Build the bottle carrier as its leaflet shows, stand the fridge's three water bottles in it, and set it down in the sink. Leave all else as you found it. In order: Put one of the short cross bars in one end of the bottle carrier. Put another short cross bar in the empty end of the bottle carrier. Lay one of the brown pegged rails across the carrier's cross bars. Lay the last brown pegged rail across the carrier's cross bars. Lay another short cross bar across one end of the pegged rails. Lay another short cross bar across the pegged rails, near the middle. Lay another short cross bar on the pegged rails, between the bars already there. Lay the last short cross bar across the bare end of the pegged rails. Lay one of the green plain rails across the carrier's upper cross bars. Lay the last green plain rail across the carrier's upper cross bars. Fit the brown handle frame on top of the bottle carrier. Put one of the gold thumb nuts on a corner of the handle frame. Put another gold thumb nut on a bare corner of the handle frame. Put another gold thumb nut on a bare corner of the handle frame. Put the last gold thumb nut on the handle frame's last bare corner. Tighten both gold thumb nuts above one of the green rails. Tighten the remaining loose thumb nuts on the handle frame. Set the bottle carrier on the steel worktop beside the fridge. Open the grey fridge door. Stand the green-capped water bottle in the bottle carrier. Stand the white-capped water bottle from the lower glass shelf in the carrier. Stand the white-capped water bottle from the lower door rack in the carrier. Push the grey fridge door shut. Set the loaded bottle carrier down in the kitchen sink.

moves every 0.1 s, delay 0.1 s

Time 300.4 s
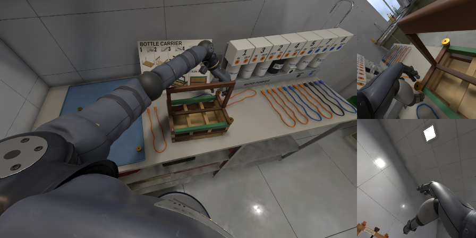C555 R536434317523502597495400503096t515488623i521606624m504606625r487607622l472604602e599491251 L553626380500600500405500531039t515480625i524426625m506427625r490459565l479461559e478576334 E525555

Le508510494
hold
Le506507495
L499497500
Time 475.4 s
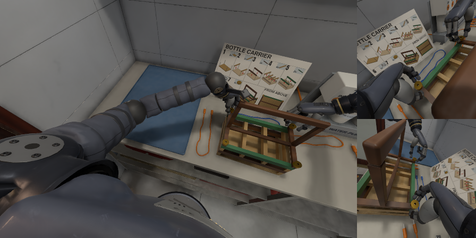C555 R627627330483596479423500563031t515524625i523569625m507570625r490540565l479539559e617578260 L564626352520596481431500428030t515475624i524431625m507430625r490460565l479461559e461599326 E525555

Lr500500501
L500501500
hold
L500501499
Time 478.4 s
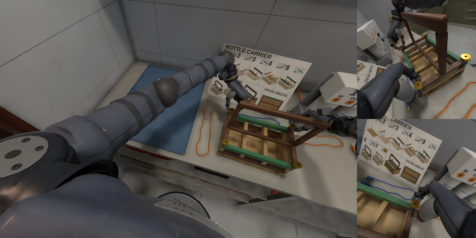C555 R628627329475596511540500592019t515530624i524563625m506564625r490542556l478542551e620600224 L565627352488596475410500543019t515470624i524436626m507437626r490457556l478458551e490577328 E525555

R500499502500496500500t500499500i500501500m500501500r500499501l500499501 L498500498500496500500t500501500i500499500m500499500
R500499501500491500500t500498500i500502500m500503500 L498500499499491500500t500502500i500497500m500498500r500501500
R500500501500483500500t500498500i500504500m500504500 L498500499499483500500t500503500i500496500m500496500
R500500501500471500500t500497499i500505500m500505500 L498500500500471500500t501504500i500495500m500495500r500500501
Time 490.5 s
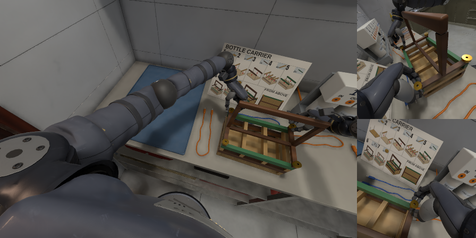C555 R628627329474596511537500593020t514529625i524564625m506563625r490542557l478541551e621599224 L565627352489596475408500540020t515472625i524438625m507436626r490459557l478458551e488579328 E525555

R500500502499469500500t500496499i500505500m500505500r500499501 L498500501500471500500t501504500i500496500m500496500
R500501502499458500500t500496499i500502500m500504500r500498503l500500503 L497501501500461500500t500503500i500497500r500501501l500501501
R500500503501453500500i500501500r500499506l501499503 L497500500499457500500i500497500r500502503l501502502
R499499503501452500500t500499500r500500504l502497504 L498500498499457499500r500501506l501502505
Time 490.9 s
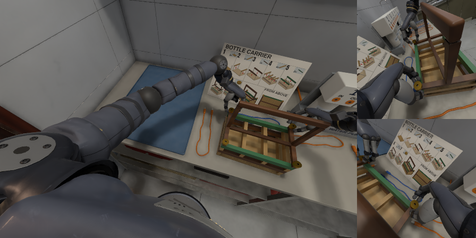C555 R628627330472596498496501600029t514525624i524569625m506569625r490541558l478541552e623595232 L565627352499596473400499502028t516476624i524433625m507431625r490459557l478459551e473589330 E525555

R499499502501454499500r500500503l501499504 L499499498500460499500
R499500501501459499500r500500502l500500504 L499499498500463500500r500500503
R500500500500474500500r500500502 L499499499500476500500r500500502l500500502
R500500500500489500500r500500502l500500502 L500500499500490500500r500500502
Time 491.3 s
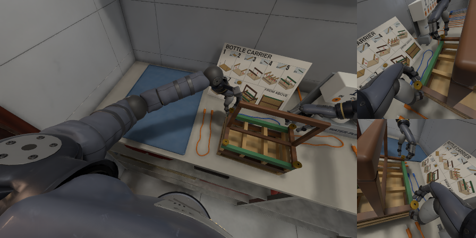C555 R627627330478596483436499576031t514524624i524569625m506570625r490540563l479539558e619585253 L564627352514596477416500446030t515476624i524431625m507431626r490460563l479461556e461596328 E525555

Rr500500502 Lr500500502l500500502
L501499499r500500502l500500502
hold
hold
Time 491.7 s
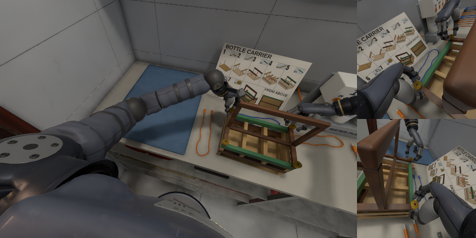C555 R627627330480596481428499570031t514524624i524569625m506570625r490540565l478539559e618582257 L564627352517596478421500439030t515476624i524431625m507431626r490460565l478461559e461597327 E525555

hold
R501500500
hold
hold
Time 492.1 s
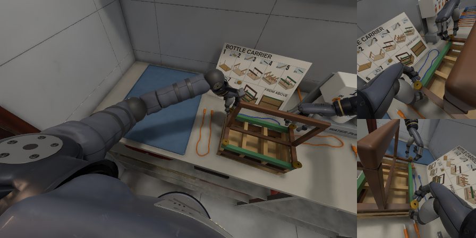C555 R628627330480596481428499570031t514524624i524569625m506570625r490540565l478539559e618582257 L564627352516596478421500439030t515476624i524431625m507431626r490460566l478461559e461597327 E525555

hold
R499500500500501499500t501505500i500495500m500495500 Lt500495500i500504500m500506500
R500500500499501499500 L499500501499501499500
R500500500499501500500i500495500m500495500 Lt500495500i500504500m500506500
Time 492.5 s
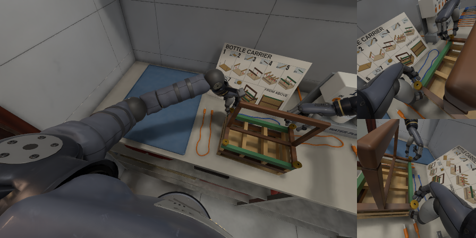C555 R628627330481596481429500570026t515526624i524567625m506567625r490540565l478539559e618582257 L565627352517596478421500439025t515474624i524433625m507433626r490460566l478461559e461597327 E525555

R500499500500501500500t500504500i500499500m500495500 L500500500500501500500t500496500i500504500m500500499
Rm500495500 Lt499496500i500499500
R500500499500503500500t500499500i500498500m500499500 L500500499500503500500t500498499i500501500m499504499
R500500499500510500500t500503499i499495499m500498498 L500500500500510500500t500494498i499503499m499507498r500499498l501500499
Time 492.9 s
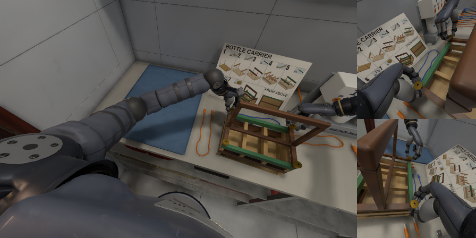C555 R628627330481596481430500571021t515529624i524566626m506563626r490540565l478539559e618582257 L565627352517596478420500441021t515470625i524434625m507434625r490460566l478461559e461597327 E525555

R500500498500519500500t501508498i499494499m500496498r500500497l501500497 L500500501500518500500t501494498i499505499r500500497l501500497
R501501497500531500500i499496499 L501500500500529500500t500493498m500506498r500500497
R501500497500541500500i499496499r500500497 L502500500500537500500t499492498r500500497l501500497
R500500496501546500500t503508498i499495498m500496498r500500497l501500498 L502500500500541500500t499491497i499505498m500506498r500500497
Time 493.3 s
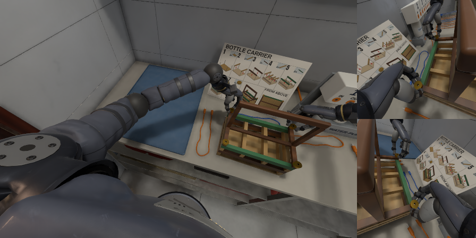C555 R628627330475596488459501591018t514530624i524564626m506562625r490540563l479539557e621589246 L565627352508596473405500469019t516469624i524435625m506436625r490460563l479461556e463594329 E525555

R500500496501546500500t503509498i499494498l501500498 L502500500500542500500r500500497l500499498
R499500497501542500500m500495498r500500497l500500498 L502500500500538499500r500500497l500500498
R499499497501538500500i499493498r500500497l500500498 L502500500501534499500l500500498
R498499498501530500500l500500498 L501499500501527500500m500505499r500499498l500499498
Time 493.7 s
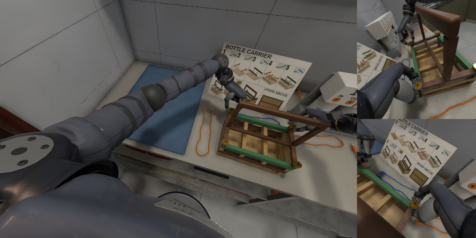C555 R628627329474596506521500598018t514531624i524564625m507562625r491540560l479539554e623596227 L565627352493596472403501526018t516470624i523436624m506437625r490460559l479460554e479585330 E525555

R499499499500516501500r499501498l500501498 L500499500501514500500t499491498i500503500r500499498
L499500500500504500500t499493498i500502500m500503499l500499499
R499499501 Lr500499499l500499499
Rr500501499l500501499 L499500500
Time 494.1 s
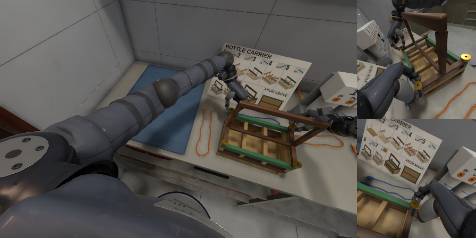C555 R628627329475596511540500591018t514530624i524564625m507562625r490541557l479540552e622598223 L565627352488596474410501543019t516470624i524436625m506436625r490459557l478459552e490578328 E525555

Lr499498499
Rt502505499i499497499m500498499 Lt499496499i500501499m500502499r500499500
R499499501500498500500t500501500i500499500m500499500r500499501l500499501 L499500499500498500500t500499500i500501500m500501500r500501500
R500500502500494500500t500499500i500501500m500501500 L499500499500494500500t500501500i500498500m500498500
R500500502500489500500t500498500i500503500m500503500 L498500500500489500500t500502500i500497500m500497500
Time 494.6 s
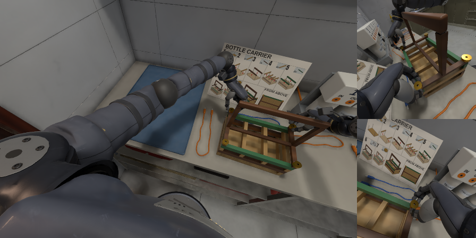C555 R628627329474596510538500592020t514529624i524564626m507562625r490541557l478540552e622598224 L565627352489596474409500541020t515471624i524436625m506436625r490459557l478458551e490578328 E525555

R500500502500480500500t500497500i500504500m500505500 L498500500500480500500t500503500i500496500m500496500
R500501502500466500500t500497500i500505500m500506500r500500502l501500501 L497500500500468500500
R500501502500456500500t501496500i500503500l501499502 L497500500500460500500m500497500r500500502l500501502
R500501502500453500500r500501504l501498503 L497500500500457500500t500502500i500499500r500501504l501502503
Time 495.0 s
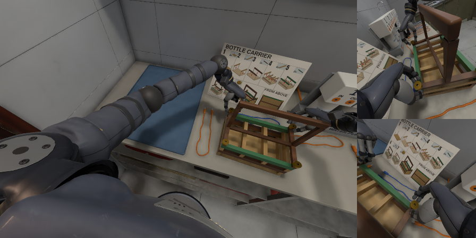C555 R628627330472596500501501600028t514525624i524569625m507568625r490540559l478540553e623596229 L564627352498596473400500506027t515474624i524432625m506432625r490459557l478459551e477587330 E525555

R500500503500453500500t500499500r500500504l500499504 L499500499500457500500l501502505
R500499502501455500500r500499503l500500504 L499499498499459499500r500500506l500501504
R499499501501461500500t500501500r500499503 L499499498499465499500r500500504
R499499500500477499500 L499499499500480499500r500499503l500500502e493504498
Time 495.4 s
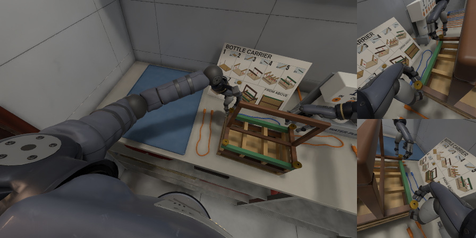C555 R628627330478596483439500580031t515523624i524569626m507569625r490540563l478539558e621587249 L564627352514596476414500449030t515475624i524431625m506430625r490460563l478461557e462595328 E525555

Rr500500502l500500501 L500499500500493500500r500500502
Lm501500500l501500502
Rr500501501 L501500499
hold
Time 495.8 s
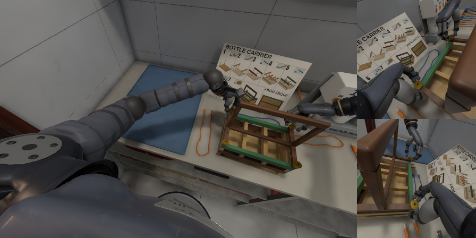C555 R628627330481596480429501571031t515524624i524569626m507569625r490539565l478539559e618582257 L564627352517596478421500439030t515475624i524431625m506430625r490460565l479461559e460596328 E525555

Rt500502500i500498500m500499500 Lt500499500m500502500
Rt500505500i500494500m500495500 L500500500t500496500i500504500m500505500
R500500500501501501500t500505500 Lm500505500
Rt500505500i500494500m500495500 L501499500500501501500t500496500i500504500m500505500
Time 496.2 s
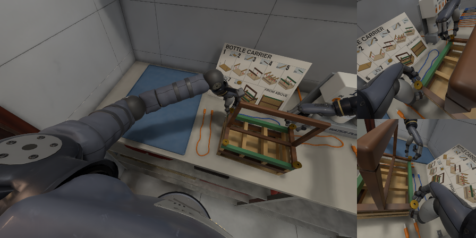C555 R628627330481596480430501571024t515527624i524566626m507566625r490540566l478539559e618582257 L564627352517596478421500439025t515473624i524433625m507433625r490460566l479461559e460596328 E525555

R501500500500501500500t500499500i500494500m500495500 Lt500497500i500504500m500503500
R500500500500501500500t500499500i499499500m500495500 L500500500500501500500t500497500i500504500m500500499
R500500500500502500500t500505499i499497499m500499499 L500500499500502500500t500501500i500499500m500502499
R501500499500508500500t501511497i499496498m499499498r500500498l501501498 L500500500500508500500t500496499i499501499m500504499
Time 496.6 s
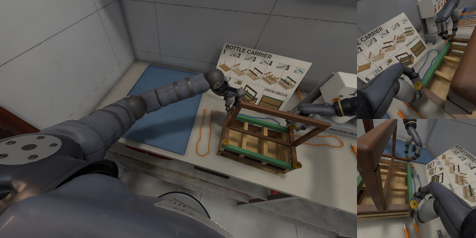C555 R628627330480596481431500572021t515526625i524563626m507562626r490540566l478539559e619582256 L565627352516596478420500440021t515471624i524436626m507435625r490460566l479461559e461596328 E525555

R501500498500516500500t501513497i499495498m499498498r500500497 L501500500500516500500t501493498i499504499m499506499r500500497l500500498
R501501498500527500500i499494498m500497499l501501497 L501500500500526500500t500494499i499503500m500504499
R501500498500538500500m500496499r500500497 L501500500500535500500t500494498i500503499r500500497l501500497
R501500497500544500500t502511497i499493498r500500497l500500498 L502500501500540500500t500493498i500504498m500504498r500500497
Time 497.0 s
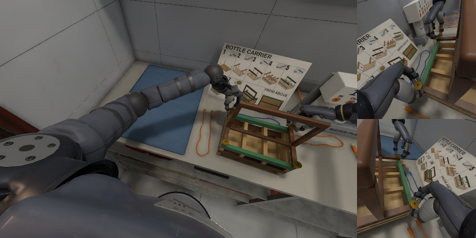C555 R628627330476596487455500589019t514529624i524563625m506563625r490540563l479540556e621588247 L565627352509596474406499465019t515470624i523435626m506437625r490460563l479461557e463593329 E525555

R500500497500546500500t502512497r500500497l500500498 L502500500500542500500t500492498i499505499m500505498l501500498
R499500497501543501500i498493498r500500497l500500498 L502500500500539500500t500491498i499505499r500500497l500500498
R499499498501538501500l500501498 L502500500500535500500l500500498
R499499499500532501500r499501497l500501498 L501500500500530500500r499500497l500500498
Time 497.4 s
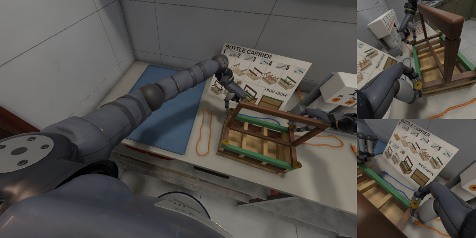C555 R628627329473596505517500599018t514530624i524563626m506562625r491540559l479540554e623595227 L565627353493596473402499522018t515470624i523436625m506437625r491460560l479461554e478585330 E525555

R499500500500520501500 L500500500500519500500r499499498l500499498
R499500500500508500500
R499500500500502500500t504511497r500501499l500501499 L499500500
Lr500499499l500499499
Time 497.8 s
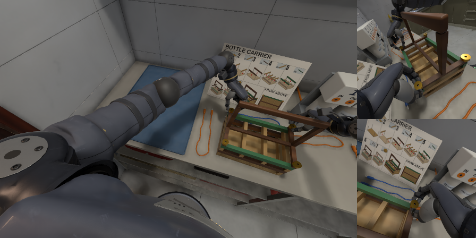C555 R627627329475596511540500592018t513530624i524563626m506562625r490541557l478541552e623597223 L565627352487596475410500544018t515470624i523436625m506437625r490459558l479460552e491577328 E525555

R500500501t503508498i499494498m500497499 Lt501493498i500503499m500504499
R500500501500498500500t501503500i500498500m500499500l500499500 L499500499501498500500t500498500i500501500m500501500
R500500501500496500500t500499500i500501500m500501500r500499500l500499501 L499500499500496500500t500501500i500499500m500499500r500501501l500501501
R500500502500491500500t500498500i500503500m500503500 L499500500500491500500t500502500i500498500m500498500
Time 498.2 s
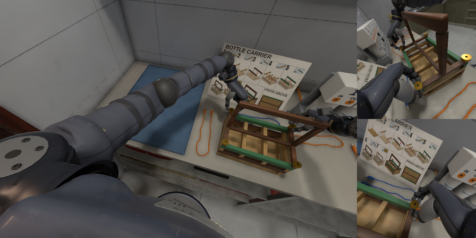C555 R628627329474596511539500592019t513529624i524563626m506563625r490542556l478541551e623597223 L565627352488596475409499542020t514472624i524436625m506437625r490459557l478459552e490577328 E525555

R500500501500484500500t500497500i500504500m500504500 L499500500500484500500t500503500i500496500m500496500
R501501501500471500500t500497500i500505500m500505500 L498500501500473500500t501503500i500496500m500496500
R501501502500459500500t500497500i500504500m500504500r500499502l500500502 L497501501500462500500
R500500503500453500500t501497500r500499506l501498503 L497501500500457499500m500498500r500500502l501500502
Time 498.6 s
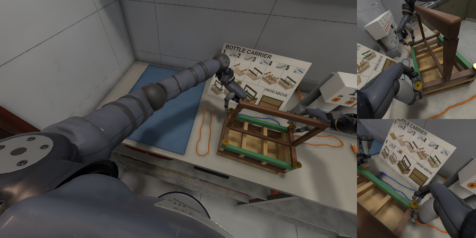C555 R628627330472596502508500600028t514525624i524568626m506568625r490541557l478541552e624595227 L565627353495596473401499513028t515475624i524432625m506433625r490460558l478460553e480584330 E525555

R499499503500452500500i499501500r500500505l501498504 L497500499500457499500i500499500r500500504l500500503e458517500
R499499503501454500500t501500500r500500503l501499503 L498499498500459499500m500499500r500501504l500500503
R499500502501457500500r500500502l501499503 L499499498500461499500m500499500r500500502l500500503
R499500501500470500500r500500502l500500502 L500499498499473499500r500500502
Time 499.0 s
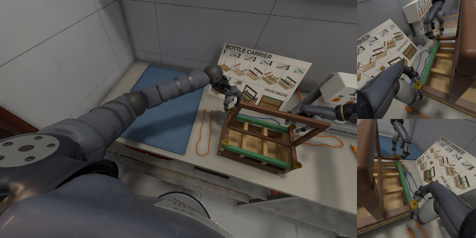C555 R628627330477596484443499582031t515523624i523570626m506569625r490540562l479539557e622587246 L564627352513596476411500454029t515475624i524431625m506431625r490461562l478460556e462592330 E525555

R500500500500487499500r500500502l500500502 L500499500499488500500r500500502
Rr500500502 L500500500r500500502l500500502
Lr500500502
hold
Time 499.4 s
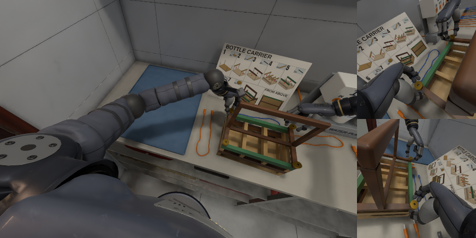C555 R628627330481596481428500570031t515524624i523570626m506569625r490540565l478539559e618581257 L565627352517596478421500439030t515475624i524431625m507430625r490460564l478460558e460595329 E525555

R500500500500500500500 Lr500499502l501501501
Rt500505500i500494500m500496500 Lt500495500i500504500m500505500
hold
R500500499500501500500t500505500i500494500m500496500 Li500504500m500505500
